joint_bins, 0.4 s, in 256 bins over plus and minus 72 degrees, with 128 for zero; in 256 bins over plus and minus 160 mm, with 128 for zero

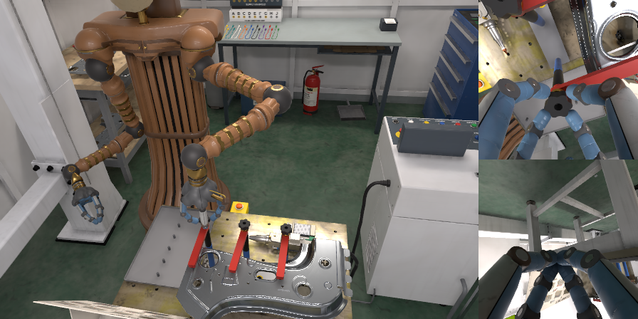R joints 12 -22 20 113 61 -79 -115, 467 -279 -5, 58 58 -58, -7 74 67, 6, tips 0 -14 178, 11 -2 179, 1 11 179, -10 -1 179. L joints 56 90 -92 98 90 -87 -120, 701 343 311, 0 -1 -100, 95 30 0, 40, tips 0 30 178, 30 0 178, 0 -30 178, -30 0 177. Torso joints 238. Base. Camera 1513 615 1233, -78 -12 -62, -12 99 -5

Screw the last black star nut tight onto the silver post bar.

128 128 128 127 128 128 128 0 128 128 128 128 128 128 128 128 128 128 128 128 129 128 128 129 127 129 201 56 128 128 128 128 128 129 128 127 128 127 128 129 130 128 128 128
